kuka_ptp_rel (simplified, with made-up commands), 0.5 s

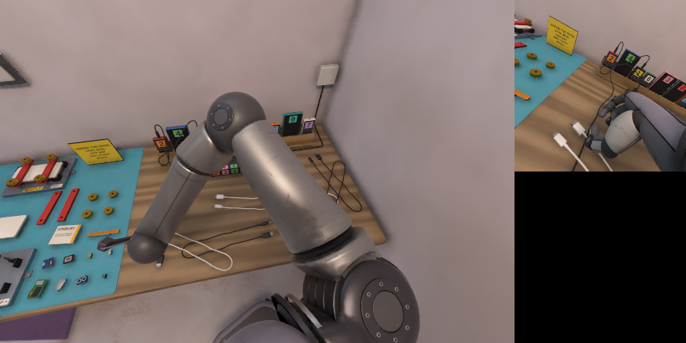R joints 112 6 48 113 52 70 -15, 478 46 923, 27 27 -93, 80 -60 6, 9, tips 15 24 91, 15 55 92, 5 36 62, -8 34 55. Torso joints 817. Base. Head -35 52. Camera 112 -44 1482, 50 -36 -79, -58 -81 0

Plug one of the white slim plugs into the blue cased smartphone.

PTP_REL {A1 -5.62, A2 -4.30, A3 -1.18, A4 -2.94, A5 -2.87, A6 3.22, A7 8.44}
GRIP(9.3)
